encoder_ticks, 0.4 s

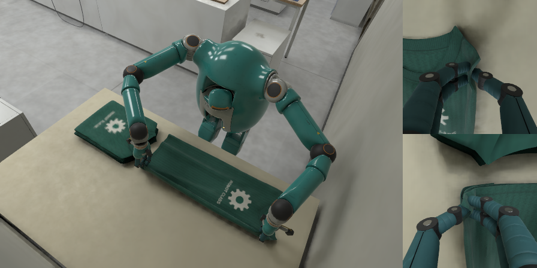R joints 85 39 -76 76 84 -81 -131, 535 -109 48, -1 0 -100, -100 -10 1, 0, tips 0 -8 144, 12 4 145, -12 5 146. L joints 47 75 -38 78 -99 85 17, 471 497 48, 0 -1 -100, 99 11 0, 0, tips 0 10 146, 12 -7 146, -12 -7 146. Torso joints 473. Base. Camera 975 443 1098, -55 -33 -76, -60 80 9
3014,2491,1188,2914,3006,1127,557,0,0,-8,144,12,4,145,-12,5,146,2583,2898,1614,2936,926,3011,2238,0,0,10,146,12,-7,146,-12,-7,146,473,0,0,2048

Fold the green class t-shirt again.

3008,2459,1185,2847,2994,1145,521,0,0,21,125,12,-18,132,-12,-19,132,2609,2857,1597,2870,903,3003,2211,0,0,-24,124,12,17,133,-12,18,133,473,0,0,2048
